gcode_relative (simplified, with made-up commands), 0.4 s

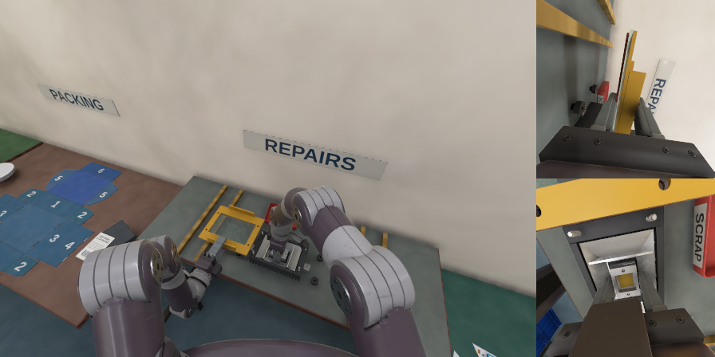R 490 -27 1019, 2 0 -100, 94 -34 1, 46. L 486 181 1074, 93 -36 -1, 1 0 100, 33. Base. Camera 27 4 1840, 72 2 -69, 3 -100 0

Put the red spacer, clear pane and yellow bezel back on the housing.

T1 G91 G1 X-0.3 Y-0.2 Z3.9 A0.0 B0.0 C0.0 S55.4
T2 G91 G1 X0.0 Y0.0 Z0.0 A0.0 B0.0 C0.0 S0.0
